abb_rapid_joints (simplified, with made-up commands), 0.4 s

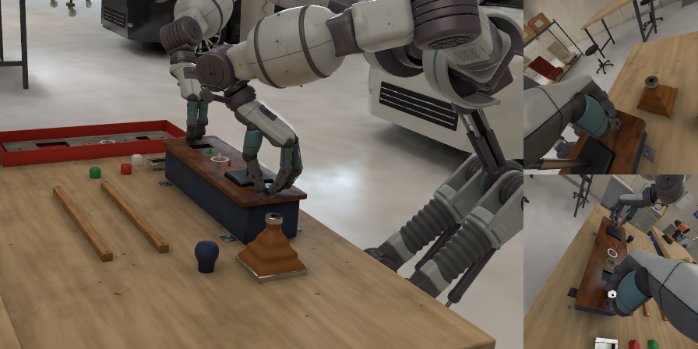R joints 145 39 -121 102 -48 41 132, 707 -39 122, 0 0 -100, 5 100 0, 16, tips 18 37 153, 31 69 153, 6 76 155. L joints -30 133 50 100 113 -105 -168, 643 365 121, 1 0 -100, 86 -51 0, 9, tips 30 -44 152, 30 -70 153, 5 -77 154. Torso joints 349. Base. Camera 1107 1714 606, -30 -90 -31, -95 30 6
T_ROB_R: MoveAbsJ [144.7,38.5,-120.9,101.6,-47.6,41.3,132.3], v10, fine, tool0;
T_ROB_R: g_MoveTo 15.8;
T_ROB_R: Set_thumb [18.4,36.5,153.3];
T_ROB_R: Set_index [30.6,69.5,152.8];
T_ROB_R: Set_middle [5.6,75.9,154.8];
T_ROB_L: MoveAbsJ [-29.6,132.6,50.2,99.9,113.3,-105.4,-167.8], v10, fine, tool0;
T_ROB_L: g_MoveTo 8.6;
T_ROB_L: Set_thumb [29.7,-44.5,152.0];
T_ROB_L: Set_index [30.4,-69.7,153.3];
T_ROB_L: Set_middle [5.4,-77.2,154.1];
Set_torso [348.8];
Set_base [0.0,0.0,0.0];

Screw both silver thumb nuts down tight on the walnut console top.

T_ROB_R: MoveAbsJ [144.8,38.4,-121.0,101.7,-47.9,41.2,132.4], v10, fine, tool0;
T_ROB_R: g_MoveTo 21.2;
T_ROB_R: Set_thumb [19.0,33.2,153.0];
T_ROB_R: Set_index [30.8,73.3,153.0];
T_ROB_R: Set_middle [5.4,79.5,154.4];
T_ROB_L: MoveAbsJ [-29.5,132.6,50.2,99.8,113.4,-105.4,-167.9], v10, fine, tool0;
T_ROB_L: g_MoveTo 14.4;
T_ROB_L: Set_thumb [28.8,-40.6,152.3];
T_ROB_L: Set_index [30.5,-73.2,153.5];
T_ROB_L: Set_middle [5.5,-80.7,154.4];
Set_base [-0.1,0.0,0.0];
